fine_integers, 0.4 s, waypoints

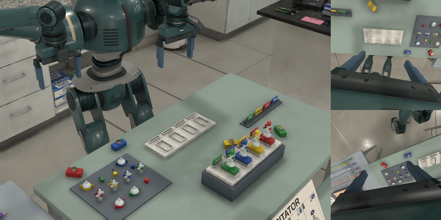R 321 -358 289, 0 0 -100, 0 100 0, 110. L 448 -12 309, 0 0 -100, 0 -100 0, 110. Base. Camera 1436 -820 946, -66 51 -55, 61 79 1
32114,-35834,28907,0,-31408,9,11000,44780,-1250,30918,31416,10,-9,11000,0,0,0

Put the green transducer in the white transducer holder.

32028,-35817,28944,2,-31415,18,11000,44692,-1231,30960,31413,10,6,11000,6778,-2876,-244
